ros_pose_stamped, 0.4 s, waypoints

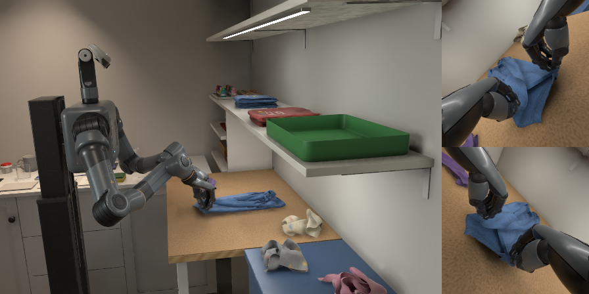R 461 -98 875, 0 1 -100, 95 31 0, 0, tips 16 46 122, 24 57 125, 6 58 125, -13 51 121. L 460 40 873, -1 2 -100, -97 25 1, 0, tips 18 -60 117, 25 -65 123, 6 -55 123, -14 -60 121. Base. Camera 319 -1634 1463, 14 97 -22, 99 -15 -4
right_pose: {position: {x: 0.4610, y: -0.0976, z: 0.8754}, orientation: {x: -0.587, y: -0.809, z: -0.001, w: 0.003}}
right_gripper: {position: 0.0000}
right_thumb: {thumb_x: 0.0163, thumb_y: 0.0460, thumb_z: 0.1224}
right_index: {index_x: 0.0244, index_y: 0.0575, index_z: 0.1245}
right_middle: {middle_x: 0.0056, middle_y: 0.0580, middle_z: 0.1254}
right_ring: {ring_x: -0.0129, ring_y: 0.0511, ring_z: 0.1212}
left_pose: {position: {x: 0.4600, y: 0.0398, z: 0.8726}, orientation: {x: -0.611, y: 0.791, z: 0.009, w: 0.002}}
left_gripper: {position: 0.0000}
left_thumb: {thumb_x: 0.0181, thumb_y: -0.0601, thumb_z: 0.1170}
left_index: {index_x: 0.0252, index_y: -0.0655, index_z: 0.1233}
left_middle: {middle_x: 0.0056, middle_y: -0.0552, middle_z: 0.1228}
left_ring: {ring_x: -0.0137, ring_y: -0.0599, ring_z: 0.1211}
base: {forward: 0.0000, left: 0.0000, turn_left: 0.000}

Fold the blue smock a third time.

right_pose: {position: {x: 0.4587, y: -0.0993, z: 0.8854}, orientation: {x: -0.587, y: -0.809, z: 0.000, w: 0.004}}
right_gripper: {position: 0.0004}
right_thumb: {thumb_x: 0.0209, thumb_y: 0.0727, thumb_z: 0.1078}
right_index: {index_x: 0.0235, index_y: 0.0401, index_z: 0.1168}
right_middle: {middle_x: 0.0056, middle_y: 0.0458, middle_z: 0.1198}
right_ring: {ring_x: -0.0126, ring_y: 0.0512, ring_z: 0.1212}
left_pose: {position: {x: 0.4580, y: 0.0401, z: 0.8826}, orientation: {x: -0.609, y: 0.793, z: 0.009, w: 0.002}}
left_thumb: {thumb_x: 0.0167, thumb_y: -0.0422, thumb_z: 0.1238}
left_index: {index_x: 0.0243, index_y: -0.0600, index_z: 0.1251}
left_middle: {middle_x: 0.0056, middle_y: -0.0513, middle_z: 0.1251}
left_ring: {ring_x: -0.0125, ring_y: -0.0516, ring_z: 0.1212}
base: {forward: 0.0001, left: 0.0000, turn_left: 0.000}
